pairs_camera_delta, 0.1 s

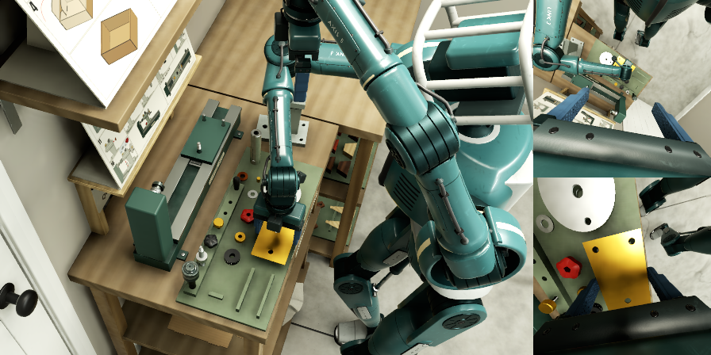R 25 133 1491, -4 59 80, 95 28 -16, 84. L 54 -187 1086, -4 59 80, 3 81 -59, 110. Base. Camera 1324, 4 -59 -80

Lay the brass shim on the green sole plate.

R: position x=-1 y=-15 z=-18 grip=-10 | L: position x=+0 y=+0 z=+0
